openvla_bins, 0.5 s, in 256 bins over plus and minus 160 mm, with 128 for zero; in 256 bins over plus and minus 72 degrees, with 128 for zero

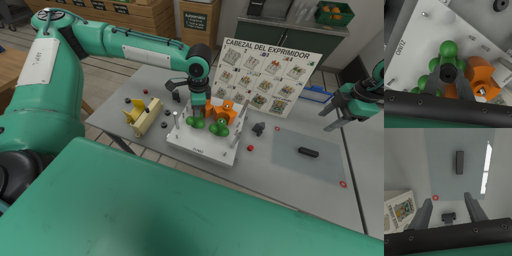R 483 -26 478, 0 55 84, -24 81 -53, 59. L 20 -70 543, 0 54 84, -3 -84 54, 29. Base. Camera 1388, 0 -54 -84

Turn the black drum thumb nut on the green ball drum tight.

128 128 128 128 128 128 137 128 127 128 128 93 74 94 128 128 128
